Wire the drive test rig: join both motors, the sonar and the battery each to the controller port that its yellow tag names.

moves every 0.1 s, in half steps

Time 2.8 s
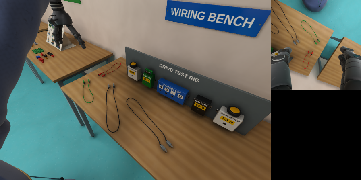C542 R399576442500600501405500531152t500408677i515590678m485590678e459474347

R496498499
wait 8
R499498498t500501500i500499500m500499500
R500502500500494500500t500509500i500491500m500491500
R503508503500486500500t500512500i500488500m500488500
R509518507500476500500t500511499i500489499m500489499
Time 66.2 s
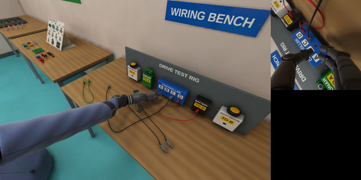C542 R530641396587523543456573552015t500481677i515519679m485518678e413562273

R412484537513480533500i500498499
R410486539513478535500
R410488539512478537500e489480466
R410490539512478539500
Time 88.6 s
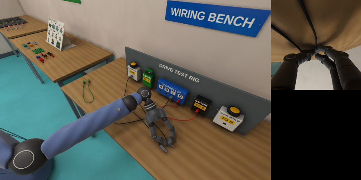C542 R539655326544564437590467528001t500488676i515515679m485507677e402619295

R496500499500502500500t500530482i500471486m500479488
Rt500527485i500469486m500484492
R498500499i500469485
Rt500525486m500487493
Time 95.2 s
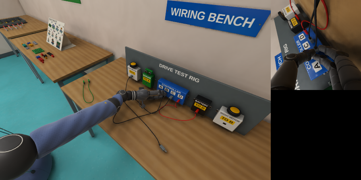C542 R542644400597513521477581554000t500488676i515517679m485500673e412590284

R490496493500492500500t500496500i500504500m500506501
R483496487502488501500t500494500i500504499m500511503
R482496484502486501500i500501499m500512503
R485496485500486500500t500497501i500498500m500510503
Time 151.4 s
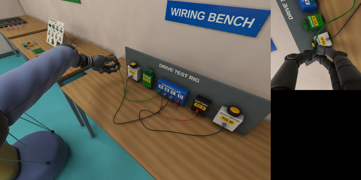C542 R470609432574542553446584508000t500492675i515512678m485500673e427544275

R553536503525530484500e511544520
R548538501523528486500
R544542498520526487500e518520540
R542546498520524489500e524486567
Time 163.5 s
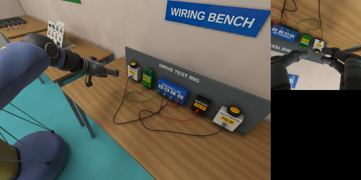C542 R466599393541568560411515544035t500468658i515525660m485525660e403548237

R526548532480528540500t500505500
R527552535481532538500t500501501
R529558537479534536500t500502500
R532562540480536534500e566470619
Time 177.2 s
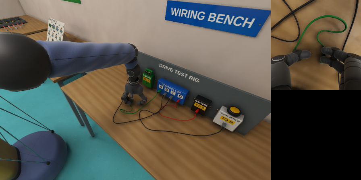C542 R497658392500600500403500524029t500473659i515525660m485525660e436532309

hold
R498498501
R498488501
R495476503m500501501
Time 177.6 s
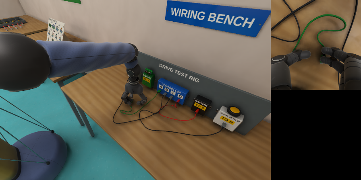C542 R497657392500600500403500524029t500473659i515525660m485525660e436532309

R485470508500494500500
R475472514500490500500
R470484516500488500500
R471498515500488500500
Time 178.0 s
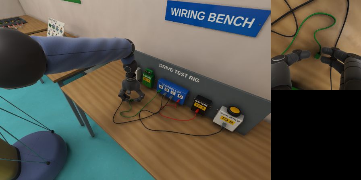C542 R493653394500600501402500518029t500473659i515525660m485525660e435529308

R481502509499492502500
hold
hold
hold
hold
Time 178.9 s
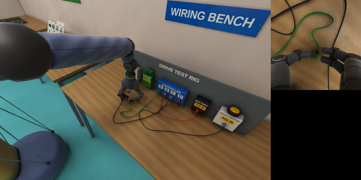C542 R491654396497600494401498515029t500473659i515525660m485525660e436529314

R500496515473502513500
R501494517471502515500e504504647
R502494515471502513500
R499494510476502510500
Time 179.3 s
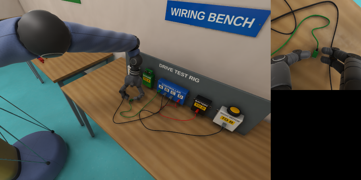C542 R491653399486596475402491518029t500473659i515525660m485525660e436528340

R498494508484500506500
R499494504491500502500e494508557
hold
hold
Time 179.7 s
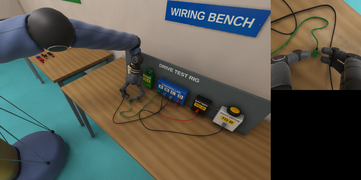C542 R492653399484594470402490518029t500473659i515525660m485525660e435529351

R496498501500500500500
hold
R494502498
R493506494e500506508
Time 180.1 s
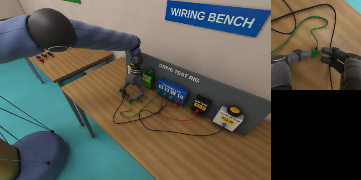C542 R491654399484594470402490518029t500473659i515525660m485525660e435529351

R494512492e499502512
R493514494e499506510
R493516494e500512506
R493516494
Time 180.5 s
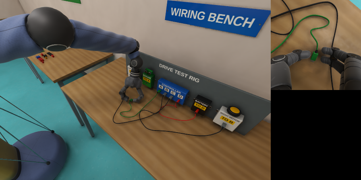C542 R490658397484594470402490518029t500473659i515525660m485525660e435528351

hold
hold
hold
hold
R498498499t500505500i500496500m500495500
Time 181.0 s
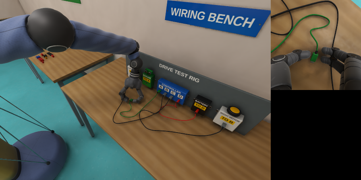C542 R490659397484594470402490518029t500473659i515525660m485525660e435529351

Ri500495500
Rt500505500i500495500m500495500
Rt500503500i500495500m500495500
Rt500503500i500495500m500495500
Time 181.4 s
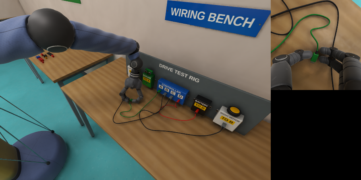C542 R490659397484594470402490518018t500479659i515520660m485519660e435529351

Rt500503500i500495500m500495500
Rt500504500i500495500m500495500
Rt500504500i500495500m500495500
Rt500503497i500497498m500497498
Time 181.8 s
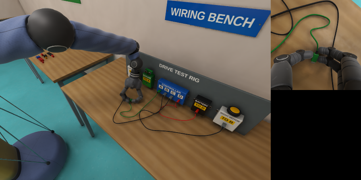C542 R490659397484594470402490518011t500481660i515515661m485515661e435529351

Rt500512493i500490495m500490495
Rt500519488i500484491m500484491
Rt500520487i500483490m500482490
hold
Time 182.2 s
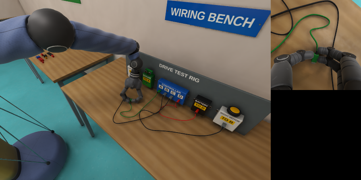C542 R490659397484594470402490518008t500483658i515513660m485514660e435529351

Rt500519488
hold
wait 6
R496492499
R496488499
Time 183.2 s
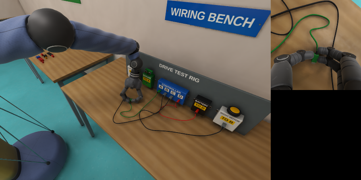C542 R490659397484594470402490518007t500484658i515513660m485514660e435529350

R498482501
R499474504
R504466509502506499500
R510460515507512496500
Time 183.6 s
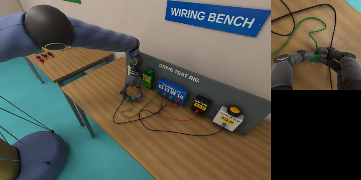C542 R491654398484594471403490520007t500484658i515513660m485514660e435527350

R520460524510520493500
R528462533511528491500
R532468540513532489500
R533474545514534487500
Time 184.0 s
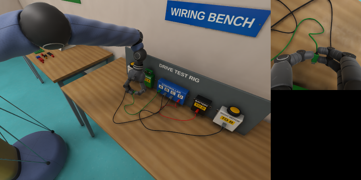C542 R497646406486597482408494538007t500484658i515513660m485514660e435525347

R533484545513534485500
R533492545513534485500
R528500539512530487500
R524504532510526486500
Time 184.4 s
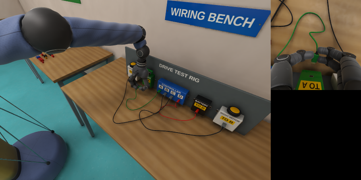C542 R505645416493600494420498559007t500484658i515513660m485514660e436528345

R517504521507518490500e503514503
R508504515504512493500
hold
R498498501
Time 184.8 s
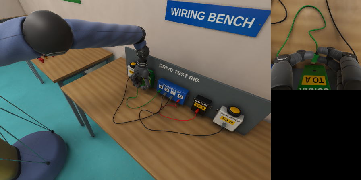C542 R508646419497600498426500567007t500484658i515513660m485514660e436529345

hold
hold
hold
hold
R496496499
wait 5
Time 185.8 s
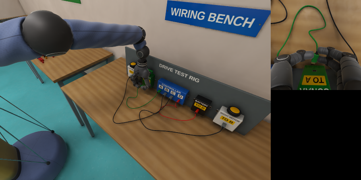C542 R508646419498600498426500567007t500484658i515513660m485514660e436529344

R499498502506490502500
R503498503509480505500
R505498504509480507500
R504498507509482505500
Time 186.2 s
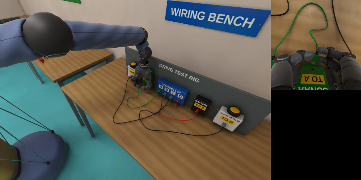C542 R509647420494600502419494558007t500484658i515513660m485514660e436530344

R504498507509484505500
R505496506507486504500
R504496507506490502500
R504496507504494501500
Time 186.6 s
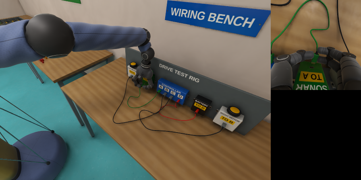C542 R511647422491599507413488549007t500484658i515513660m485514660e436531345

R506496508
R507496512
R508496515
R506496514
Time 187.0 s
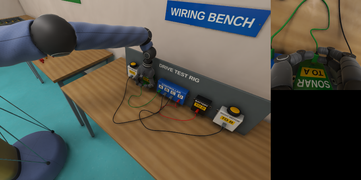C542 R513647425490599507413488548007t500484658i515513660m485514660e436533350

R507496512
R509496513
R512494516
R512494518
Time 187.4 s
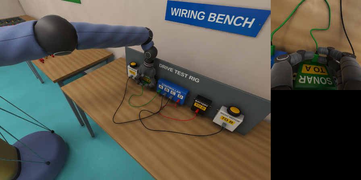C542 R515647426490599507413488548007t500484658i515513660m485514661e435534355

R508496515
hold
hold
R502494507
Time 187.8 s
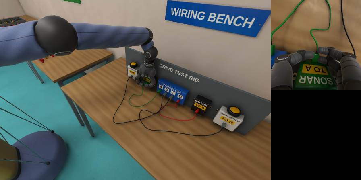C542 R515647426491599508413488548007t500484658i515514660m485514661e435535356

R499494504
R496494501
R492492500
R492492500
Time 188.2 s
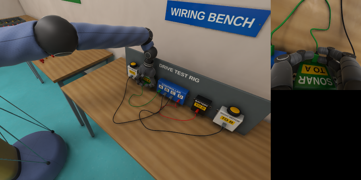C542 R515647426491599508413488548007t500484658i515513660m485514661e436534353

hold
hold
Rt500516490i500486492m500484491
Rt500506495i500496496m500494495
Rt500494501i500508500m500506499
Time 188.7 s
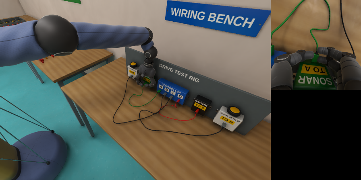C542 R514647426490599507413488548008t500483658i515513660m485514661e436534354

Rt500490502i500512500m500511499
Rt500490502i500512501m500512500
Rt500493501i500507501m500507501
Rt500498499i500502500
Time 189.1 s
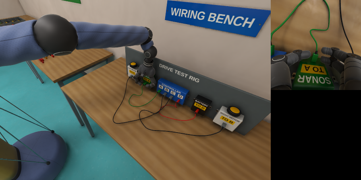C542 R514647426490599507413488548030t500473659i515525660m485525660e436534353

hold
R498496499t500501500m500499500
R498494499t500501500
R496494499
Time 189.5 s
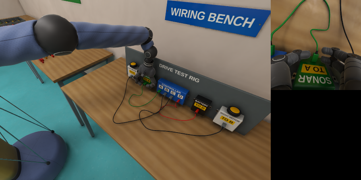C542 R514647426490599507413488548029t500473659i515525660m485525660e436534354

R496494499
R496492499
R496490499
R497484497
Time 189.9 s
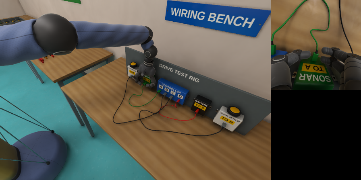C542 R514646426490599507413488548029t500474658i515525660m485525660e436533353

R495476494
R491466489
R482458482
R474452474
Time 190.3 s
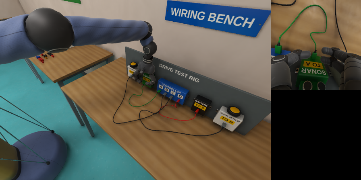C542 R512638423491599507413488548029t500474658i515525660m485525660e435529349

R463452462e500466450
R458456459
R457462461
R464472467
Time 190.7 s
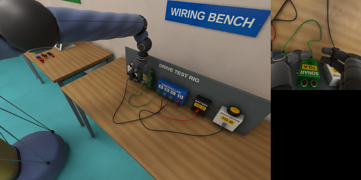C542 R504630414491599508413489548029t500474658i515525660m485525660e435520332

R475480478
R486488490
R492494498
hold
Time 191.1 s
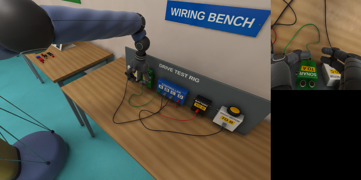C542 R502628412491599507413488548029t500474658i515525660m485525660e435519327

hold
hold
hold
hold
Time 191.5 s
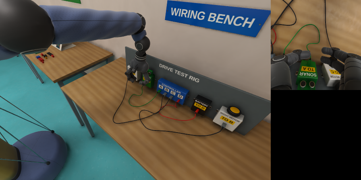C542 R502628412490599507413488548029t500474658i515525660m485525660e435519327

hold
hold
hold
hold
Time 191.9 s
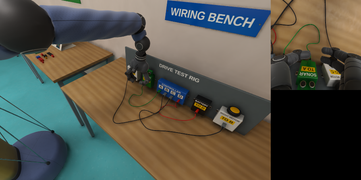C542 R502628412490599507413488548029t500474658i515525660m485525660e435519327

done
